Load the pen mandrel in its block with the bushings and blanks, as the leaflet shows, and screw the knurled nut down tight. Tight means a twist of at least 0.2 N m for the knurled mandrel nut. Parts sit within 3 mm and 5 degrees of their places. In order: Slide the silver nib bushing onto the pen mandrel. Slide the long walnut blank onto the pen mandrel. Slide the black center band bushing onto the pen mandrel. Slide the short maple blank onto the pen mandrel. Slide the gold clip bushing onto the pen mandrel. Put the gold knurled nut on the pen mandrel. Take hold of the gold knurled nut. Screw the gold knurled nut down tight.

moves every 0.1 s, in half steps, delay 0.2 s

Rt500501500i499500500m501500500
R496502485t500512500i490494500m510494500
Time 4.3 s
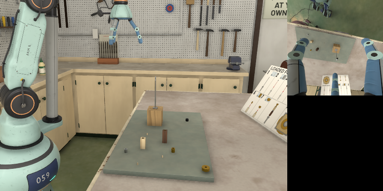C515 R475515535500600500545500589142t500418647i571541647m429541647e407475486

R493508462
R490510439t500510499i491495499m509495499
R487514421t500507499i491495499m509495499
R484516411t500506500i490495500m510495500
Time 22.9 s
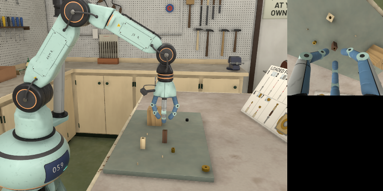C515 R519588487499600501513499599036t500474647i522513647m477513647e442488489

R500506500
hold
hold
hold
hold
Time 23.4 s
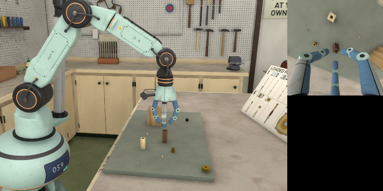C515 R519590487500600500513500599036t500474647i522513647m477513647e442488489

hold
R500514500500498500500
R501528502500496500500
R501534502500496500500
R501532502
R498528501
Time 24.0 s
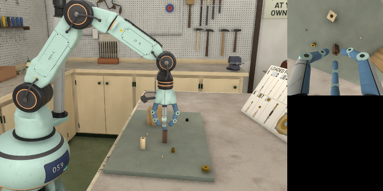C515 R519595487500600500511500599036t500474647i522513647m477513647e444489489

R498522501
R500514500
hold
hold
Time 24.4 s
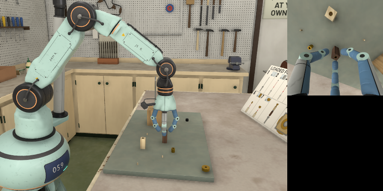C515 R519600487500600500511500599036t500474647i522513647m477513647e446491489

R500500500
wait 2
Rt500512500i490494500m511494500
hold
Rt500509500i492496500m508495500
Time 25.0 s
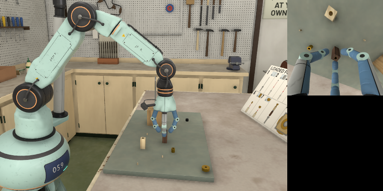C515 R519601487500600500511500599033t500476647i521512647m479512647e446491489

Rt500503498i495497497m505497497
Rt500504497i492496495m509495494
Rt500505497i490496495m510495494
Ri491497496
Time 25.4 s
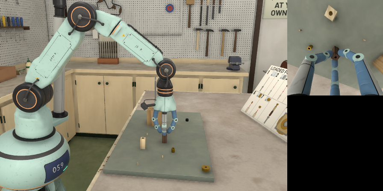C515 R519600487500600500511500599018t500485646i516508647m484508647e446491489

Rm509497496
hold
hold
R500484500
R500466500
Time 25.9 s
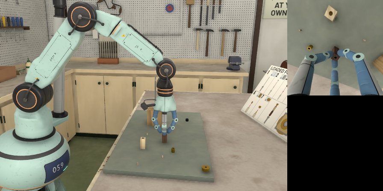C515 R519601487500600500511500599016t500486645i515507646m485507646e446491489

R499450506500498500500
R498440514
R496432534498498501500
R492428552
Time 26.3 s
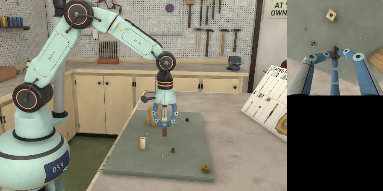C515 R519592488500600500510500599016t500486645i515507646m485507646e444489490

R490426561
R491424566500498503500
R491424566
R491424566
